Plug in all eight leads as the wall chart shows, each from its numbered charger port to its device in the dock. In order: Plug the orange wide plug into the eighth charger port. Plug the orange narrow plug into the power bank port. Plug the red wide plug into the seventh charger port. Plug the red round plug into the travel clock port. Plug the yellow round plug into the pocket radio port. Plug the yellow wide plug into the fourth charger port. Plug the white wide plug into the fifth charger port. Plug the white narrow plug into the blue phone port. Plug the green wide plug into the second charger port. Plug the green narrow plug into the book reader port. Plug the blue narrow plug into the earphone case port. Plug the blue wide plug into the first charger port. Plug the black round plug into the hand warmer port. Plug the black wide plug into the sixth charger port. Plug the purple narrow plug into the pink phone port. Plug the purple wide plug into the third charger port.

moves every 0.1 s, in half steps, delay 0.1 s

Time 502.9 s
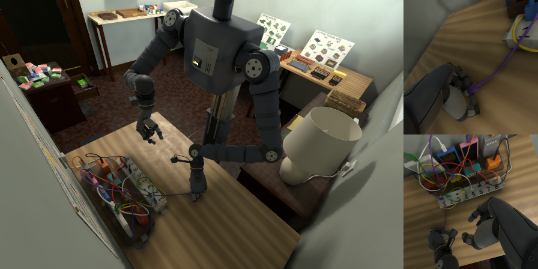C546 R470653384566566464427568492015t515526624i515568625m506543574r490540566l479539560e430637472 L515716357500600499483501599013t517473606i518434607m506456574r490460566l478461559e587643370

Li500504501
Lt500496500i500504500
Lt500497500i500505500
Li500505500
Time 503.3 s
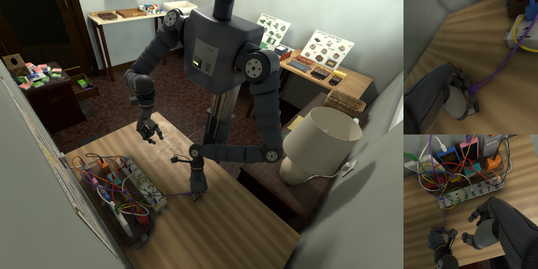C546 R470653384566566464427568492015t515526624i515568625m506543574r490540566l479539560e430637472 L515716357500600499483501599007t517469606i518438608m506456574r490460566l478461559e587643370

Lt500501500i500501500
Lt500500499i500501499m500500499r500500499
Lt501497498i501503498m500500497r500500497l501500498
Lt501495498i501505498
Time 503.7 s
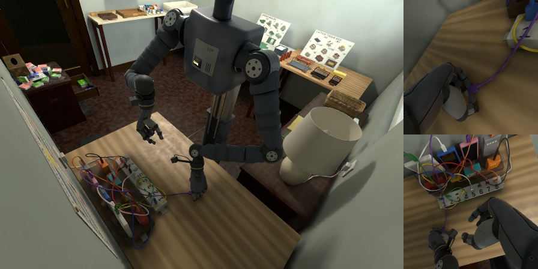C546 R470653384566566464427568492015t515526624i515568625m506543574r490540566l479539560e430637472 L515716357500600499483501599006t517469606i518439607m506456574r490460566l478461559e587643370

Lm500500497r500500497l501499497
Lt500495498i501506498m500500497r500500497
Lt500494498m500500497r500500497l500500498
L500496500i501507497m500500497r500500497l500500498
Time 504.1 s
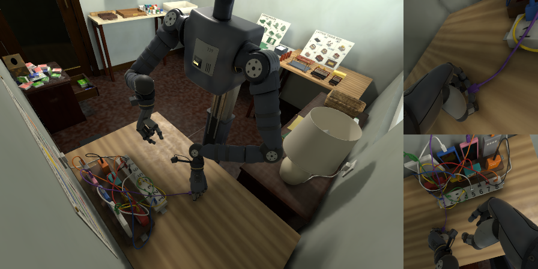C546 R470653384566566464427568492015t515526624i515568625m506543574r490540566l479539560e430637472 L515716357500600499483501599004t518468606i518440608m506456570r490460562l479460556e587643370

L498480500m500500497r500500497l500500498
L496458500500500502500
L490434503499502510500m500500497r500499497l500499498
L486418507495504520500
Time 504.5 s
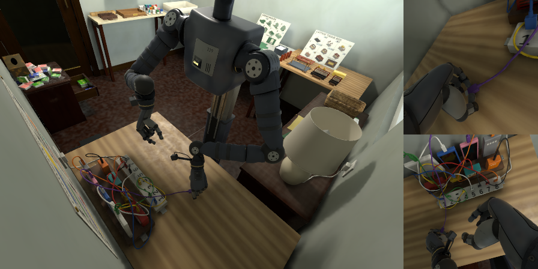C546 R470653384566566464427568492015t515526624i515568625m506543574r490540566l479539560e430637472 L514710358498600499483500599004t518468606i518440608m506456566r490460559l479460553e588642369

L479418509494506526500e525478484
R502500500 L471428512494508528500m500499498r499499499l500499499e517482485
R508504493 L465444512492508531500e514488493
R515508489 L463458514492508533500
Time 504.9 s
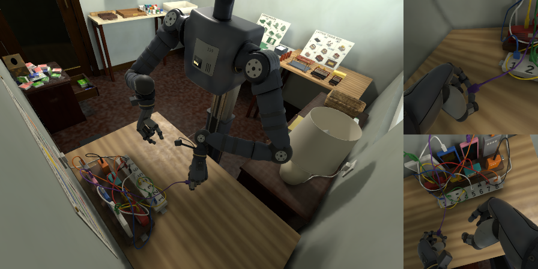C546 R471653384566566464427568492015t515526624i515568625m506543574r490540566l479539560e430637472 L508693359479598495488502599005t518468606i518440608m506456563r490458557l478458552e592638366

R523510482 L461464515492508533500r500499499
R529512480 L459464515492508535500
R531514480 L457466517492510535500
R529514480 L455468517492510535500
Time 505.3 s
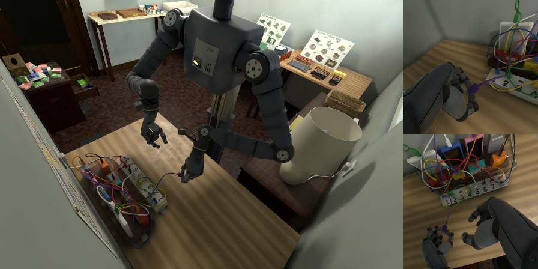C546 R476655381566566464427568492015t515526624i515568625m506543574r490540566l479539560e433638468 L499685362456589491493506600005t517468606i518440608m506455563r490458556l478458551e595637367

R525512482e511502481 L455468515492508533500
R521510485e507500484 L459470515494508530500
R515506489e503496488 L469476512496506524500
R513504491e497494490 L478484507495504518500
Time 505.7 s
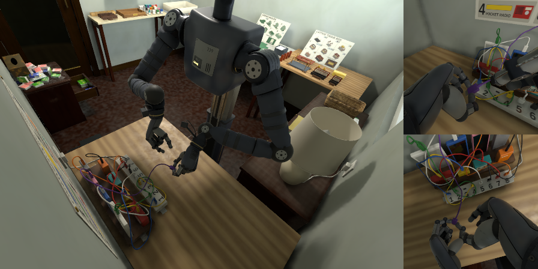C546 R481658377566566464427568492015t515526624i515568625m506543574r490540566l479539560e436639464 L489678365436577490497511599005t517468606i518440608m506455563r490457556l478458551e595639369

R508502495e496494494 L488492505
L496496502
hold
hold
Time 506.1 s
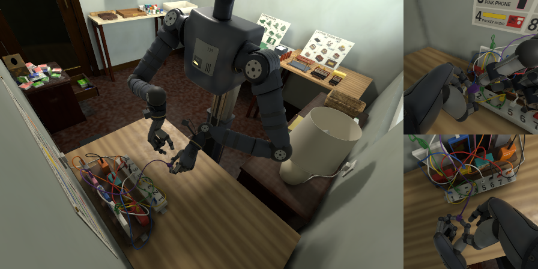C546 R482658376566566464427568492015t515526624i515568625m506543574r490540566l479539560e436638463 L486676366432573490498512599005t517468606i518440608m506455563r490457556l478458551e594639370

hold
hold
R514510495500502502500
R527522488
R525532484498504504500
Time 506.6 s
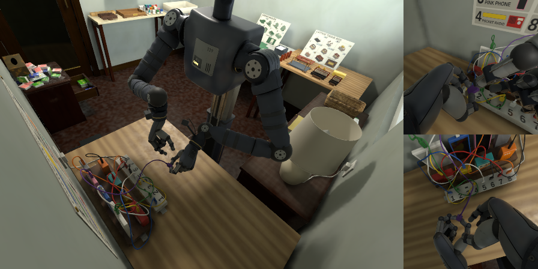C546 R484660376565567464426567492015t515526624i515568625m506543574r490540566l479539560e437638462 L486676366432573489498512599005t517468606i518440608m506455563r490457556l478458551e594639370

R513536483
R493536488500504504500
R478532493
R477526489
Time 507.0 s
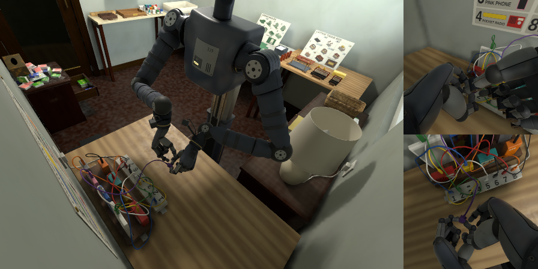C546 R485667372562569462424565494015t515526624i515568625m506543574r490540566l479539560e440640461 L487676366432573489498512599005t517468606i518440608m506455563r490457556l478458551e594639370

R485518485
R495510484
R501504488
R503500492
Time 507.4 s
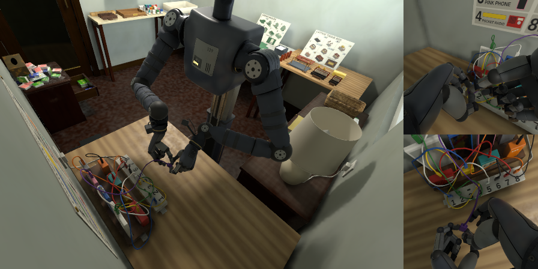C546 R483671370562568462424565494015t515526624i515568625m506543574r490540566l479539560e440640461 L486676366432573489498512599005t517468606i518440608m506455563r490457556l478458551e594639370

hold
hold
hold
hold
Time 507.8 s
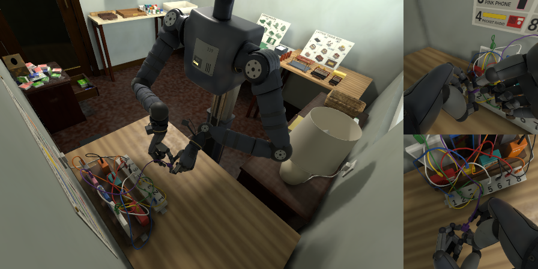C546 R483671369562569462424565494015t515526624i515568625m506543574r490540566l479539560e441640460 L486676366432573489498512599005t517468606i518440608m506455563r490457556l478458551e594639370

R502502498t500504500i500497500
R506504494500502502500t500505500i500496500
R508504493t500505500i500496500
R506504494t500504500i500496500
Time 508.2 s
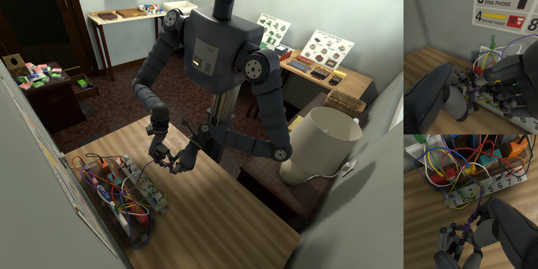C546 R484671368561569462424565494009t515530624i515565625m506543574r490540566l479539560e441640460 L486676366432573489498512599005t517468606i518440608m506455563r490457556l478458551e594639370

Rt500504500i500496500
Rt500504500i501496500
R500500500t500504500i501495500
Rt500504500
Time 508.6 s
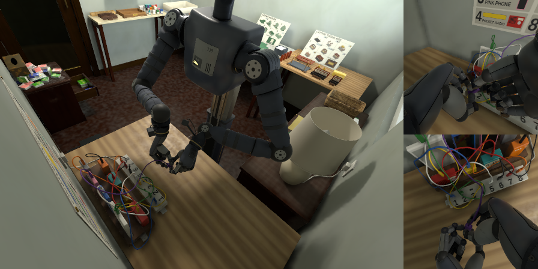C546 R484672367561569461424564495002t515534624i516560625m506543574r490540566l479539560e442641459 L487676366432573489498512599005t517468606i518440608m506455563r490457556l478458551e594639370

Rt500504500i500496500
Rt500499500i500495500
Rt500505499i500496499l500500499 L500500500
Rt501510497i502491497m500500497r500500498l500500498
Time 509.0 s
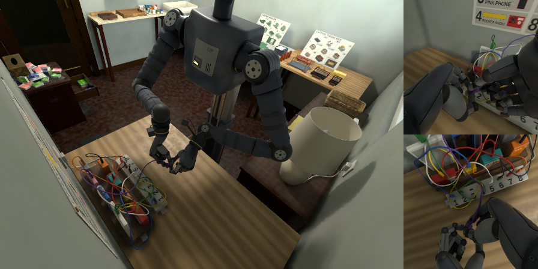C546 R484672367561569461424564495000t515535625i516557626m506543574r490540566l479539560e442641459 L487676366432573489498512599005t517467606i518440608m506455563r490457556l478458551e594639370

Rt501514495i502488495r500500497l500500497
Rt501513496m500500497r500500497
Rm500500497r500500497l501500497
Rm500500497r500500497
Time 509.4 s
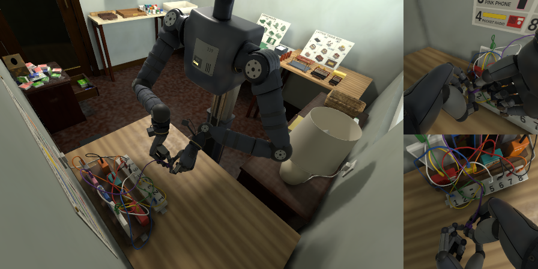C546 R484672367561569461424565495000t515537624i516556625m507543571r490540563l479539557e442641459 L487676366432573489498512599005t517468606i518440608m506455563r490457556l478458551e594639370

Rm500500497r500500497l501501498
Rm500500497r500500497l500500498
Lt501496498i501505497
Rm500500497r500501498l500500498 Lt500499499i500502499
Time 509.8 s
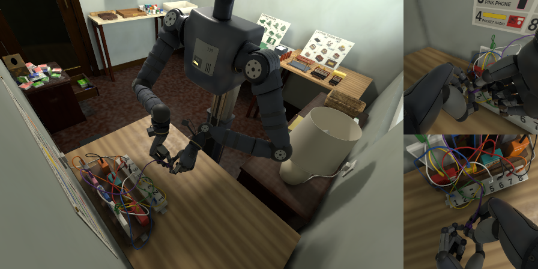C546 R484672367561569461424565495000t515537625i516556625m507544567r490540559l479540554e442641459 L487676366432573489498512599005t517468606i518440608m506455563r490457556l478458551e594639370

Lt500501500i500499500
Lt500503501i500498500
Rm500501498r499501499l500501499 Lt500504500i500497500
Lt500505501i500496500
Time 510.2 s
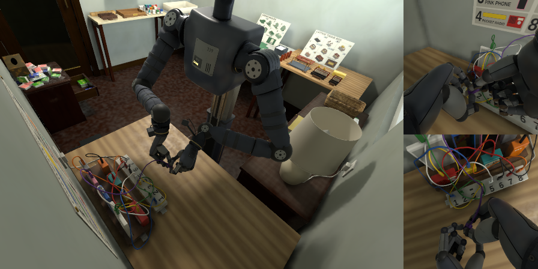C546 R484672367561569461424565495000t515537625i516556625m507544565r490541557l479540552e442641459 L487676366432573489498512599008t518470607i518438608m506455563r490457556l478458551e594639370

Lt499506501i499493500m500501505r500500503l501502502
Rr500501499l500501499 Lt499504500m500502507r500501504l500501502
Lm500502507r500502507l500502505
Lm500500506r500500504l500500504
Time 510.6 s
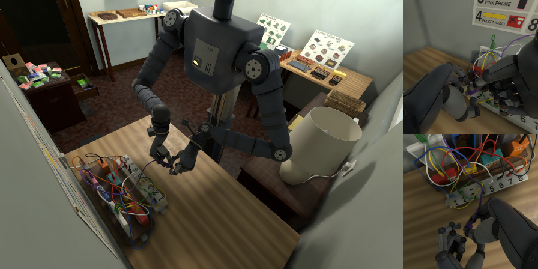C546 R484672367561569461424565495000t515537625i516556625m507545563r490542556l478541551e442641459 L487676366432573489498512599017t517476607i517431608m506457569r490458559l478459553e594639370

Lm500499504r500500503l500500502
Lm500499503r500500502l500500502
R498498502 L502502500r500500502
R484494505e484494507 L514508499r500500502
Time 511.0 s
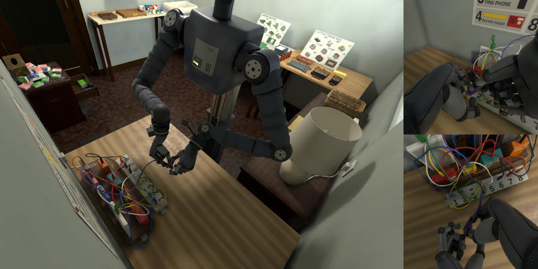C546 R484672367561569461424565495000t515537625i516556625m507545563r490542556l478542551e442641459 L487676366432573489498512599017t517476607i517430608m506456574r490459564l478460557e594639370

R470490508498498502500e475490512 L528512494l501500501
R470494504497490512500 L531512480496502500500r500501501l501500501
R480502497495482520500 L524508462492506499500r500501501e522466474
R485510491494476526500 L517506449490508495500l500501501e516464467
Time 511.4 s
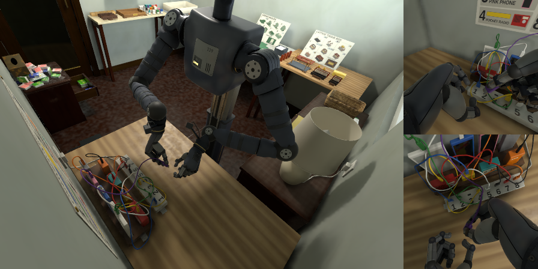C546 R479671368559572463421560490000t515537625i516556625m507545563r490542556l478542551e438639460 L492679363432573489499514599017t517476607i517430608m506456574r490459566l479460559e599636369

R485512489494476528500 L510502441488510495500e512464467
R481514487494476528500 L506500439486510495500
R479514487494476528500 L506498439484510493500
R481516487494474528500 L506500441486510493500
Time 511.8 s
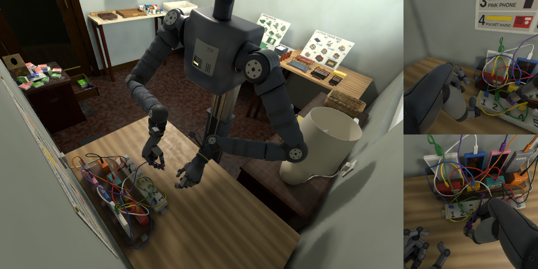C546 R475674366550581469414542472000t515537625i516556625m507545563r490542556l478542551e435636458 L494679350434574486506524597017t517476607i517430608m506456574r490460566l478461559e602629362

R483516485494474526500 L506500441486510495500
R481518485494476526500 L505498448488508495500
R479518485494476528500 L505498456490506497500
R473524484494476528500 L504500466492506497500
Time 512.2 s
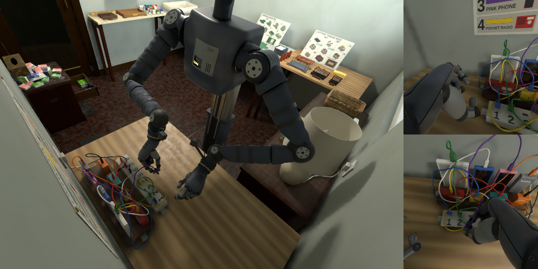C546 R471678363537589474414523454000t515537625i516556625m507545563r490542556l478542551e433633457 L495679339436575484514532594017t517476607i517430608m506456574r490460566l478461559e603623358

R467530478494476528500e488484493 L502500476494504498500
R462534474494476528500 L501498488
R462538474494476526500 L500500496
R471544480493482520500
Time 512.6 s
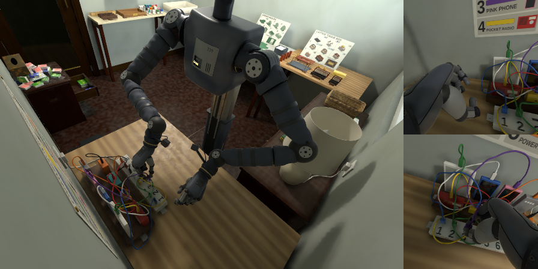C546 R463684358523594475421503439000t515537625i516556625m507545563r490542556l478542551e431630455 L496679334437575482517535592017t517476607i517430608m506456574r490460566l478461559e604621357

R479548487495488512500
R492552497499492508500
R496548500498496504500e514510497
R500530500e508506497
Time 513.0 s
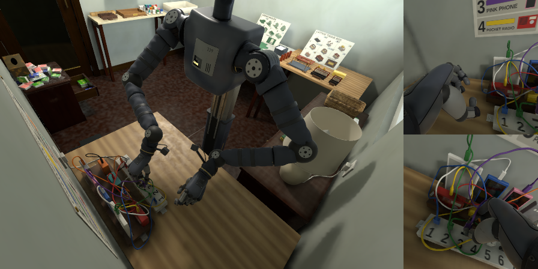C546 R459695356516595475427495432000t515537625i516556625m507545563r490542556l478542551e433631455 L496679334437575482517535592017t517476607i517430608m506456574r490460566l478461559e604621357

hold
R500500500500500500500
R500500502
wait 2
R498504500498502498500
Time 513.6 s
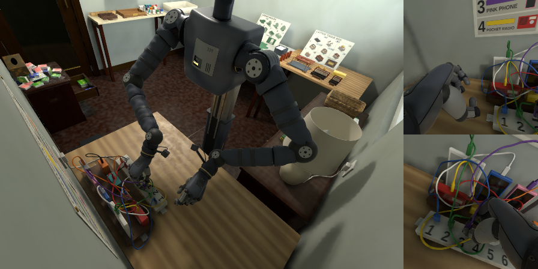C546 R459698356516595474427494432000t515537625i516556625m507545563r490542556l478542551e434632455 L496679334437575482516535592017t517476607i517430608m506456574r490460566l478461559e604621357

R498508500
R498510502498502498500
R500508500
R500510500
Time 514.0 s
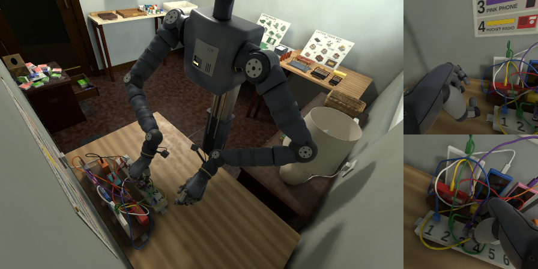C546 R459699356517595473426494433000t515537625i516556625m507545563r490542556l478542551e434633455 L496679334437575482516535592017t517476607i517430608m506456574r490460566l478461559e604621357

R500508500
R500508502
R500510502
hold
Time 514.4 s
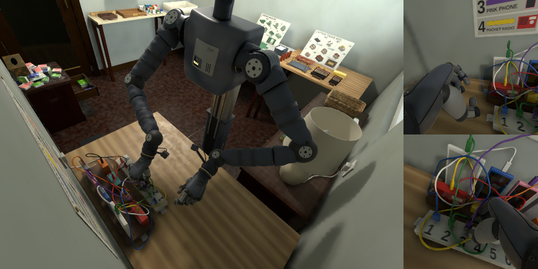C546 R459700356517595472426494433000t515537625i516556625m507545563r490542556l478542551e435634456 L496679334437575482516535592017t517476607i517430608m506456574r490460566l478461559e604621357

R500508502
hold
hold
Rt501519493i503482493l500500501
R500508502502498500500t503527488i505475488
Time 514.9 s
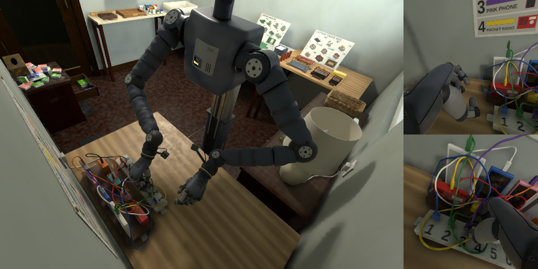C546 R459700356517595472426494433000t515537625i516556625m507545563r490542556l478542551e435634456 L496679334437575482516535592017t517476607i517430608m506456574r490460566l478461559e604621357

R500512504502492500500t503527488i505474488r500501500
R498514504500488500500t503527488i505474487l501500500
R498518506500498500500
R500520506502510500500
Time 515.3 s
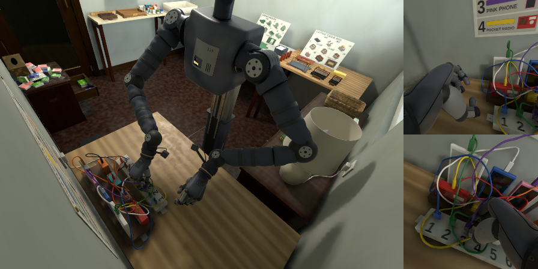C546 R459701356518595473430493429000t515539624i516556625m507545563r490543556l478542552e434633456 L496679334437575482516535592017t517476607i517430608m506456574r490460566l478461559e604621357

R502522506502518500500
R500526504502516500500
R500528504504504500500
R500526504504492500500
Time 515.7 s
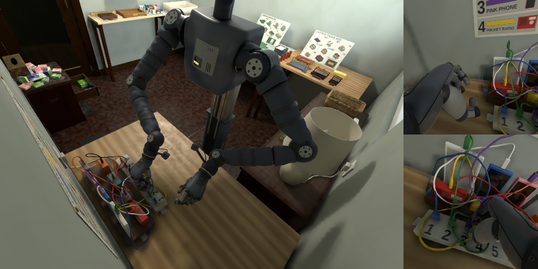C546 R459702356516594471423493436000t516538624i517556625m507545563r490543556l478542551e437636456 L496679334437575482516536592017t517476607i517430608m506456574r490460566l478461559e604621357

R500524506502490500500
R500524506
hold
R500524506504500498500
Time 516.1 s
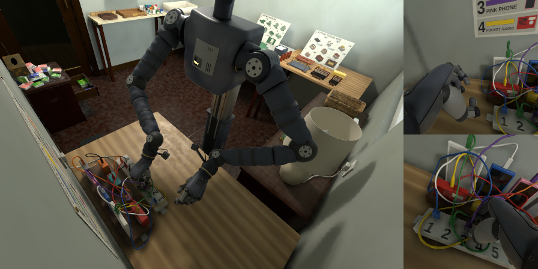C546 R459703356517594471427492433000t516539624i517556625m507545563r490543556l478542551e437635456 L496679335437575482516536592017t517476607i517430608m506456574r490460566l478461559e604621357

hold
hold
R500516504 L507490491t500504500i500496500
R500510502t501516493i502483492m500500502r500499502l501499501e498496494 L519478483t498511504i498488505
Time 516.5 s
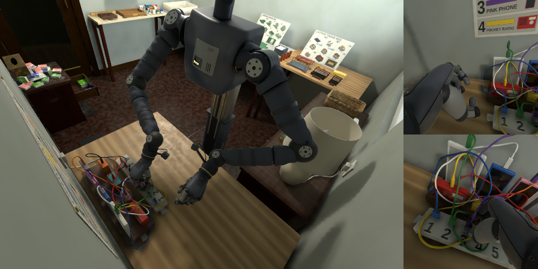C546 R459703356517594471426493433000t516539624i517556625m507545563r490543556l478542551e436635456 L496679335437575482516536592017t517476607i517430608m506456574r490460566l478461559e604621357

R500506500t500497498i500502498m500497504r500498506l501497503 L529466476t498514509i499489507
Rt499484500i499514500m500499509r500497507l501498507 L533458476i498491507
R500504502t499482501i499517501r500498508 L534456476t499505504
Ri499516501m499501505r500500507l500500504 L534456476t500501501i500498501
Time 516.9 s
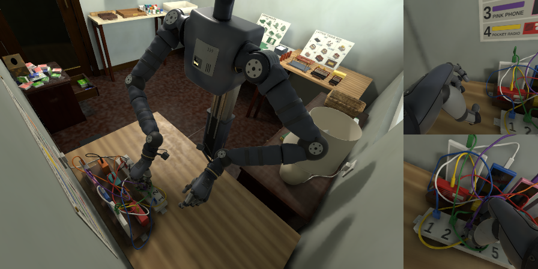C546 R459703356517595473426494433002t515534623i516560624m507543568r490541560l479539555e436634456 L502672330437575482516535592037t515490615i515418615m506456574r490460566l478461559e609613355

Rt500495500i499510500r499501506 L533462478
R496502500t501498500i500506500m500500502r499500505l500500501 L527468480
R493482509r500501505l500500501 L519476483
R489460519t501502500r500501503 L513482487
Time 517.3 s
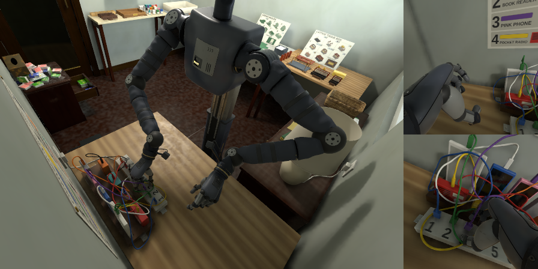C546 R459702356517595473427494432023t515522624i515576625m506544573r490540565l479539559e436634456 L509664326437575482516536592039t515491616i515416616m506456574r490460566l478461559e614600353

R486444539t500508499i500494499m500500499r500501499l500500499
R490434557t501516497i501485498m500500497r500500497l500500497e451478547 L502496500
R483434573t501522494i502478495r500500497l501500497e446474560
R473440582t500492501i500503501m500500501r500499500l501500501e447472572
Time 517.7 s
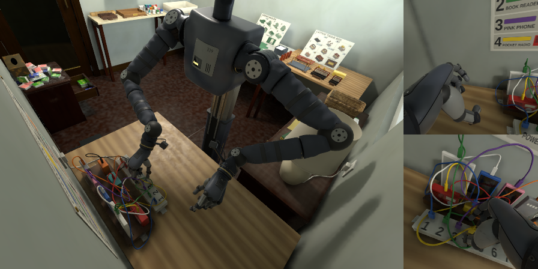C546 R457691363517595473426494433012t515529623i516570624m506544573r490540566l478539558e428631463 L511662324437575483517535592039t515491616i515416616m506456574r490460566l478461559e615596352

R457454585i499510502r500500501l500500502e447468582
R443462584e450462587
R435468584l500500501e456458593
R435468582e462452595
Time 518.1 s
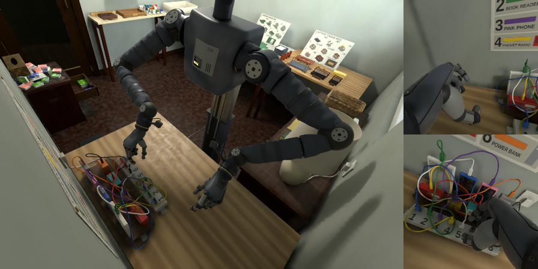C546 R448680381517595473426494433019t515523624i516571625m506544574r490540566l478539559e416625479 L511661324437575482517535592039t515491616i515416616m506456574r490460566l478461559e615596352

R435468582e468448594
R435468582e476444596
R435470582e484440597 L500500500
R435470580e490436595
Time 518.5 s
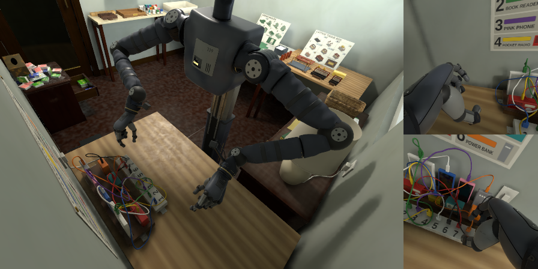C546 R434674398517595473426494433021t515521624i516572625m506544574r490540566l479539559e409614500 L511661324437575482517535592039t515491616i515416616m506456574r490460566l478461559e615596352

R433470581
R435470580
R437470578
R441472574
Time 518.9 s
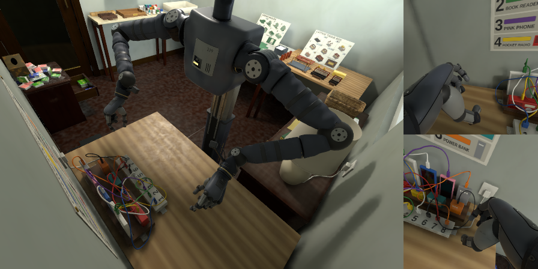C546 R420667415517595473426494433021t515521624i516572625m506544574r490540566l479539559e409600520 L511661324437575482517535592039t515491616i515416616m506456574r490460566l478461559e615596352

R454478557
R468484538
R483492519
hold
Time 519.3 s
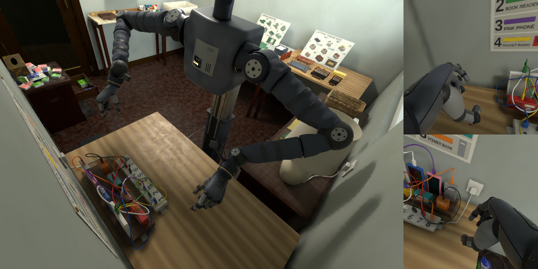C546 R410662428517595473426494433021t515521624i516572625m506544574r490540566l479539559e412590533 L511661324437575482516535592039t515491616i515416616m506456574r490460566l478461559e615596352

hold
hold
hold
hold
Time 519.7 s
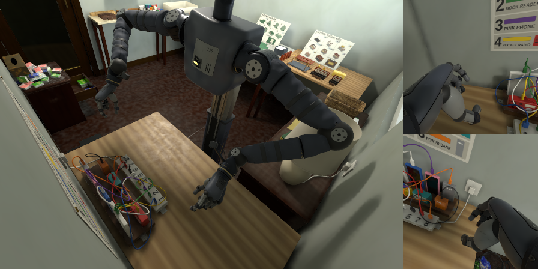C546 R409662428518595473426494433021t515521624i516572625m506544574r490540566l479539559e413590534 L511661324437575482516535592039t515491616i515416616m506456574r490460566l478461559e615596352

hold
hold
hold
hold
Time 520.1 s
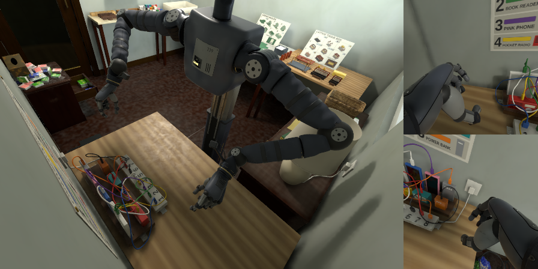C546 R409662428518595473426494433021t515521624i516572625m506544574r490540566l479539559e413590534 L511661324437575482516535592039t515491616i515416616m506456574r490460566l478461559e615596352

hold
hold
hold
hold
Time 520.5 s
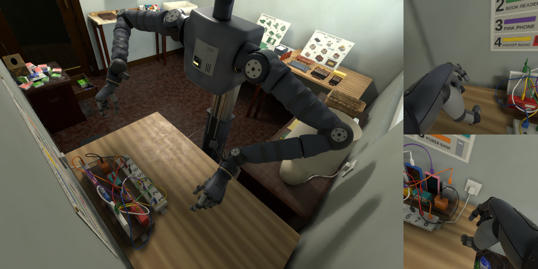C546 R409662428518595473426494433021t515521624i516572625m506544574r490540566l479539559e413590534 L511661324437575482516535592039t515491616i515416616m506456574r490460566l478461559e615596352

done
